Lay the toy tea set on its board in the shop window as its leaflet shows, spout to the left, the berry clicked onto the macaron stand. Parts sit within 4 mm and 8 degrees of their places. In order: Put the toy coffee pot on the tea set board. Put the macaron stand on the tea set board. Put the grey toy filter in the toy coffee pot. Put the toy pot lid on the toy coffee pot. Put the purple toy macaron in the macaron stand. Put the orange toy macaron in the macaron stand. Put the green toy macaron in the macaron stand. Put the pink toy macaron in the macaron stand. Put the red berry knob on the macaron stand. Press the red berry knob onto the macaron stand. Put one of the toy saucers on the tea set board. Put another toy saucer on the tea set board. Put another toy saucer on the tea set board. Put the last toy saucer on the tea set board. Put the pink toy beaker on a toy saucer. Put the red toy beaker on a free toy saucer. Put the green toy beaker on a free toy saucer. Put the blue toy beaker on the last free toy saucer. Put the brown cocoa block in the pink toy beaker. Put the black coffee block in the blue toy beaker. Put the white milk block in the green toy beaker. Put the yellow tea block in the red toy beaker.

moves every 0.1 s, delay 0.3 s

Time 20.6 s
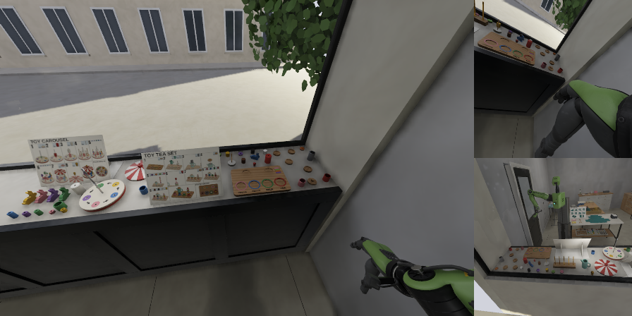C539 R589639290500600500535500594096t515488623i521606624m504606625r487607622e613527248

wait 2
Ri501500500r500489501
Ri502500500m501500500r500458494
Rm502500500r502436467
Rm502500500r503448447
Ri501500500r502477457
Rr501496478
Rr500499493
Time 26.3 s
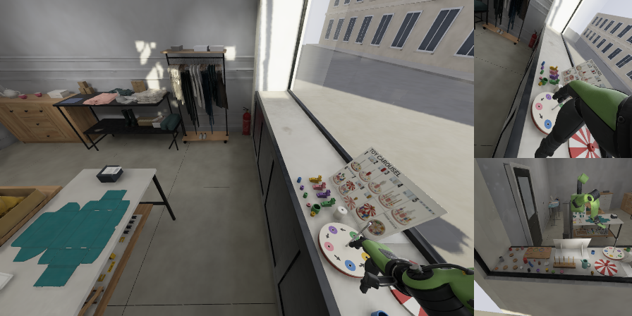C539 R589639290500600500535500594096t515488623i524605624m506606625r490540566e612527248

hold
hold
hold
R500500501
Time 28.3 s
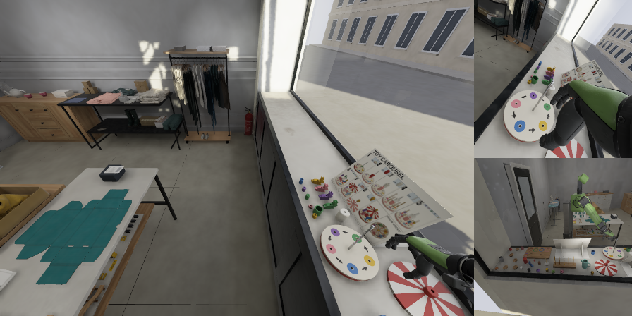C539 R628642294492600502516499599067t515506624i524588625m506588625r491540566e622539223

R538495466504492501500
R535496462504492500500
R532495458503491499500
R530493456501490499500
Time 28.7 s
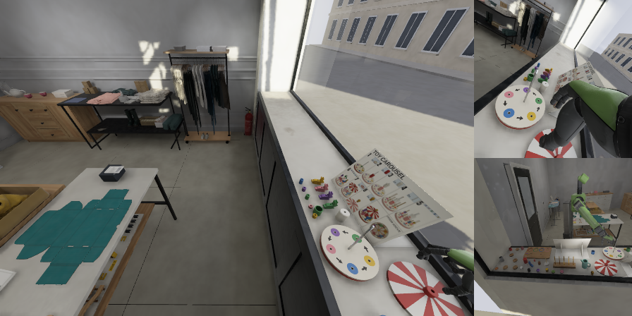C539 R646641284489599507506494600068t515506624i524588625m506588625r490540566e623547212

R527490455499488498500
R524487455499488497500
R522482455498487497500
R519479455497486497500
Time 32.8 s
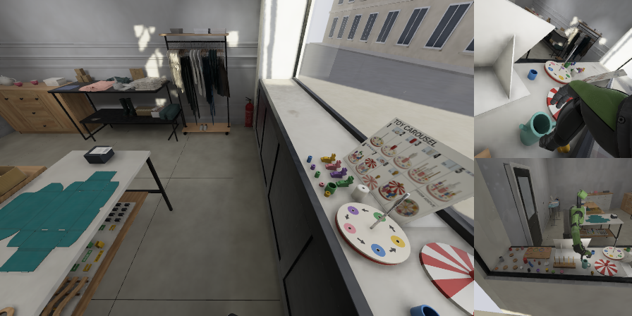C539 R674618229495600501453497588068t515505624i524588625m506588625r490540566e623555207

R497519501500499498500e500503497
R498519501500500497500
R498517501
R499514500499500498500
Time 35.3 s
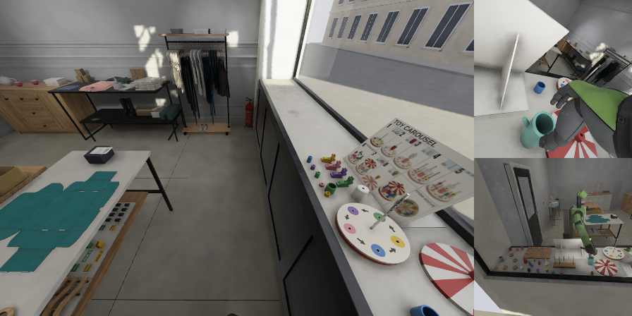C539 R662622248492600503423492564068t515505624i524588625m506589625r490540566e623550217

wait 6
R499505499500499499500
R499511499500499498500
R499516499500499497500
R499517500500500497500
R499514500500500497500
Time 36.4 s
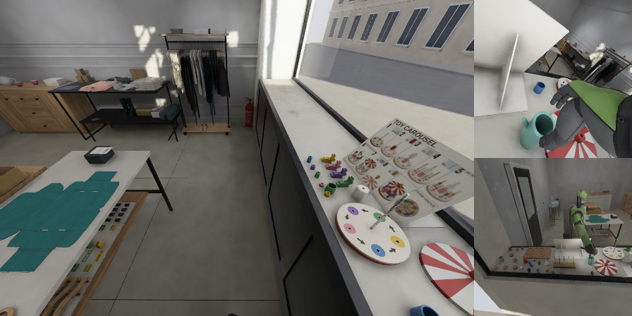C539 R661623248492600503423492564068t515505624i524588625m506589625r490540566e623550217

R500510500
R500505500
R500502500
hold
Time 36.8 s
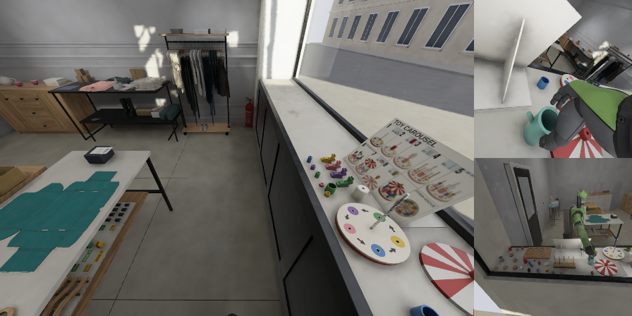C539 R661629248496600503423495563068t515505624i524588625m506589625r490540566e623551216

R500500500
hold
hold
hold
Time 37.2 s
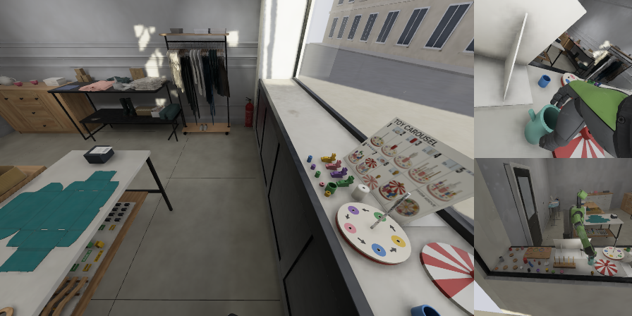C539 R661630248496600503423496563068t515505624i524588625m506589625r490540566e624551216

Rt500505500i500496500m500496500
Ri500495500m500495500
Rt500505500i500495500m500495500
Rt500505500i500495500m500495500
Rt500505500i500495500m500495500
Ri500495500m500495500
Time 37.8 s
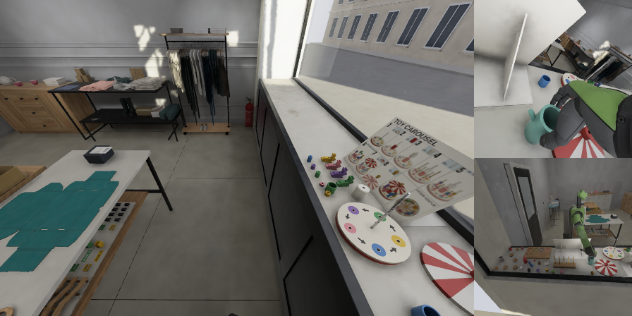C539 R661630248496600503423495563060t515509624i524584625m506585625r490540566e623551216

Rt500499500i500501500m500495500
Rt500506500i500498500m500498500
Rt501514499i500495500m500496499r500500497
Rt501520498i499491499m500493498
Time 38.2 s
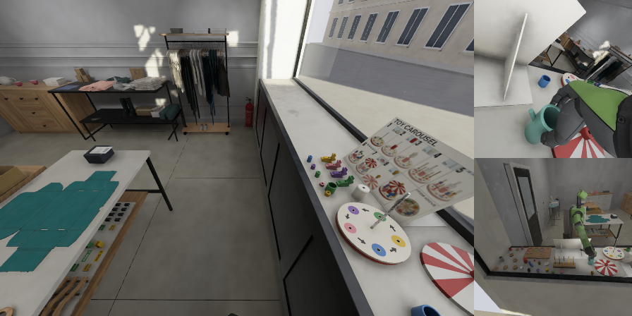C539 R661630248496600503423495563054t515511624i524580626m506580626r490540566e623551216

R500498500r500500497
R500491500500500501500t501518498i499490499m500490498r500500497
R500481501500500503500t501518497
R501470507500502503500r500500497
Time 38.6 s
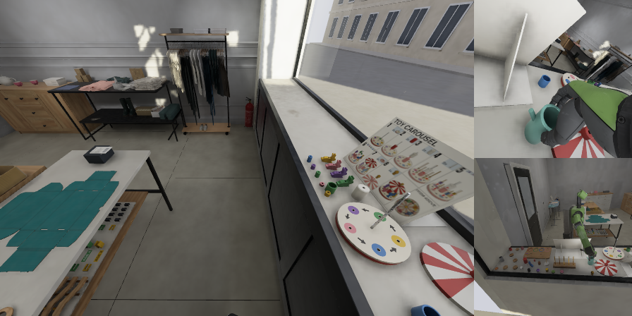C539 R661630248496600503423495563052t515513625i524580626m506580626r490540564e624551216

R503461515500504503500m500491498r500501497
R504455524501507503500
R505453529502511503500t500519497r500501497
R506451531502513502500
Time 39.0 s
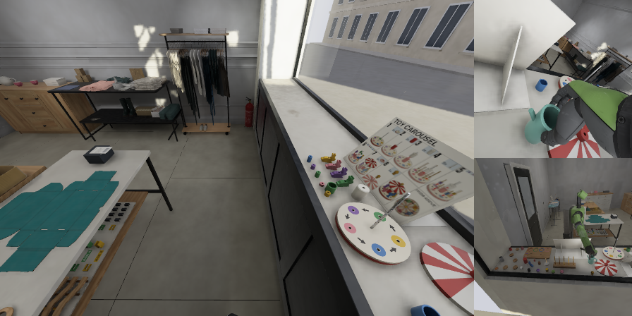C539 R661624249493600503423493564051t516513624i524579626m506579625r490540561e623550217

R507450530502514500500
R507451528502515500500r500501499
R507450528503516499500
R508450527503516499500
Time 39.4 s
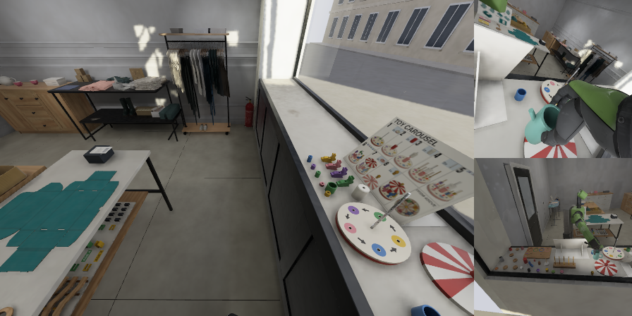C539 R664604260490599506433489574051t515513624i524579626m506579625r490541557e622543219

R509450525504517499500
R509449523505518499500
R508450521506517500500
R506455518506515500500
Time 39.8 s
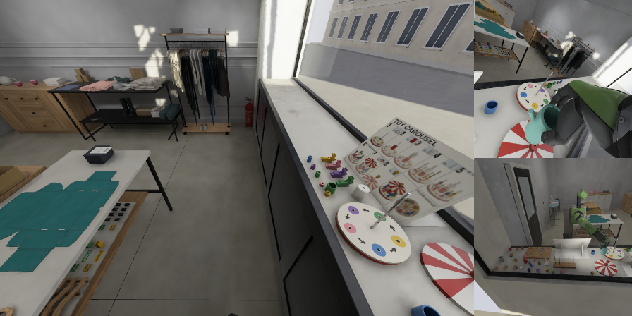C539 R667583272493599511451487586051t515513624i524579626m506579625r490542556e620534221

R505462514506512500500
R504471510504509500500
R503480506503507500500
R502489503
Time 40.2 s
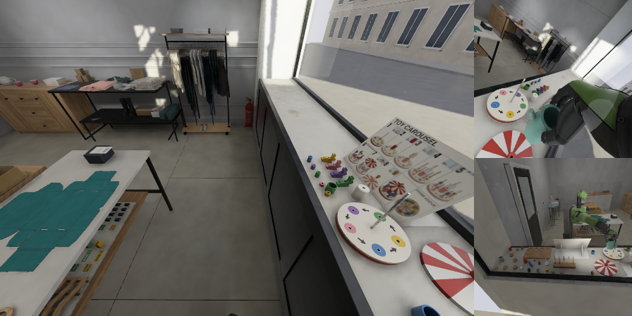C539 R671563281496598520473480594051t515513624i524579626m506579625r490542556e618526220

R501496501501501500500
hold
hold
hold
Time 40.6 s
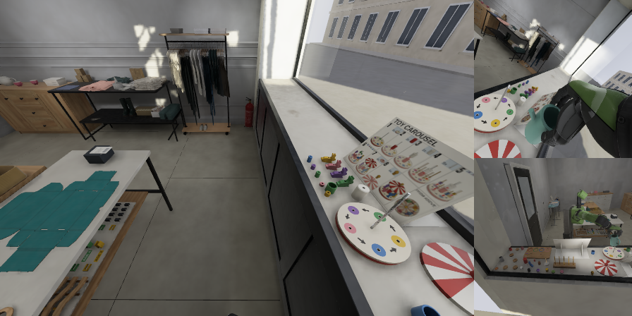C539 R672554284499597524482476595051t515513624i524579626m506579625r490542556e616522220

hold
B497500501
B489500504
B478500509
R498498497 B466500515
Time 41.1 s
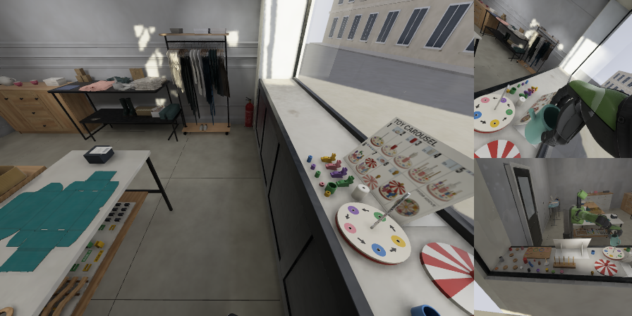C539 R672554284499597525483476595051t515513624i524579626m506579625r490542556e616522220

B455499519
B446499523
R498498499 B439498525
R499499500t502519498r500501499 B434498527
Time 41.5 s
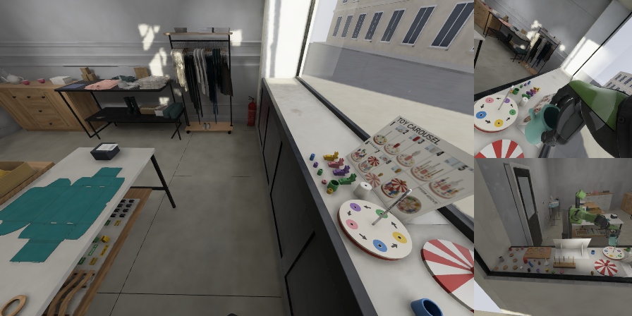C539 R672554284499597524482476595051t515513624i524579626m506579625r490542556e615522218

B431498528
B431498527
B434498526
B438499524
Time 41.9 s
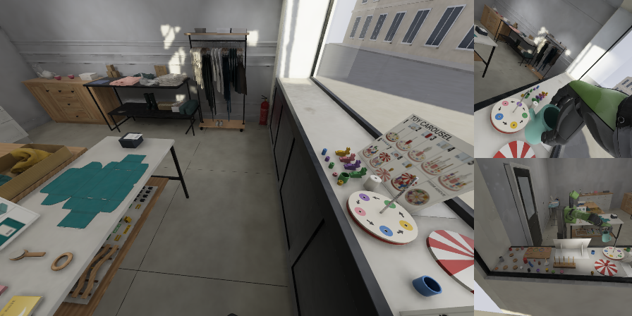C539 R672554284499597524482476595051t515513624i524579626m506579625r490543556e616522220

B444499522
B454499519
B464499515
R501501502 B476500509
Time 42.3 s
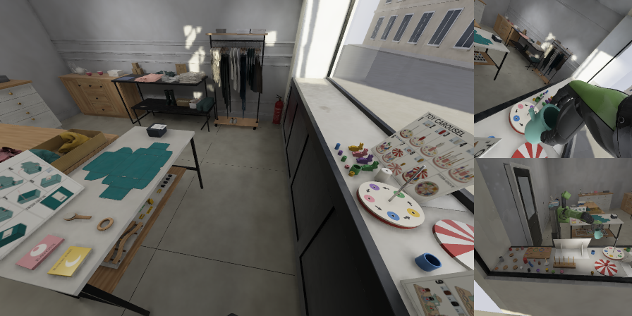C539 R672554284499597525482476595051t516513625i524579626m506579625r490543555e616522220

B487500504
B493500497
B488500486
Rt500519497 B476500472
